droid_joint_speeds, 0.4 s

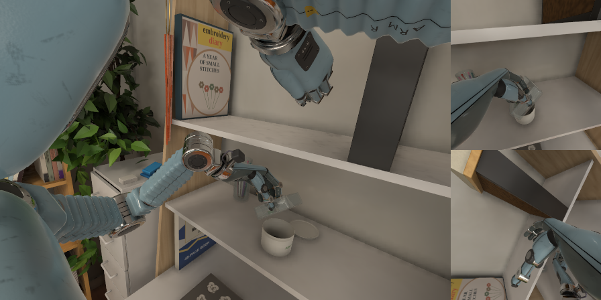R joints 116 64 -56 124 -114 85 7, 461 10 523, 51 86 6, 79 -45 -42, 108, tips 16 23 126, 25 155 127, 7 155 127, -11 156 122, -28 156 103. L joints 45 34 -18 123 39 -90 71, 526 29 187, -2 -56 -83, -100 -1 3, 0, tips 19 -83 125, 25 -99 125, 5 -96 122, -11 -109 123, -27 -112 106. Torso joints 587. Camera 68 -189 478, 73 62 -29, 66 -75 6

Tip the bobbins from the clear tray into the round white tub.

[0.00, 0.00, 0.00, 0.00, 0.00, 0.00, 0.00, 0.00, 0.000, 0.000, 0.000, 0.000, 0.000, 0.000, 0.000, 0.000, 0.000, 0.000, 0.000, 0.000, 0.000, 0.000, 0.000, -0.06, -0.29, 0.07, -0.13, 0.03, 0.14, 0.33, 1.00, 0.000, 0.000, 0.000, 0.000, 0.000, 0.000, 0.000, 0.000, 0.000, 0.000, 0.000, 0.000, 0.000, 0.000, 0.000, 0.000]
